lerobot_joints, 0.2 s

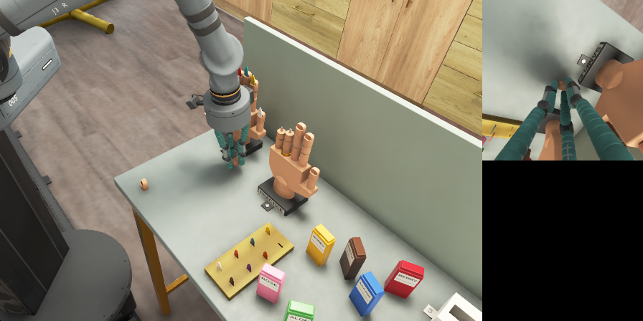R joints 36 -64 58 98 -6 20 0, 563 110 37, 11 5 -99, -42 91 0, 20. Torso joints 830. Base. Camera 625 -529 682, -5 70 -71, 99 11 4
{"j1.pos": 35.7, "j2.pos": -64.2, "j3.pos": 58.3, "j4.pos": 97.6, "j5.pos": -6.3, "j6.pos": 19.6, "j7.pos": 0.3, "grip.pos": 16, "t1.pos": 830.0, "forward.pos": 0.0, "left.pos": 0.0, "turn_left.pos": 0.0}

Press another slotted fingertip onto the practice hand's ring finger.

{"j1.pos": 40.4, "j2.pos": -73.9, "j3.pos": 58.4, "j4.pos": 97.1, "j5.pos": -34.4, "j6.pos": 21.9, "j7.pos": 20.2, "grip.pos": 10, "t1.pos": 829.5, "forward.pos": 0.0, "left.pos": 0.0, "turn_left.pos": 0.0}
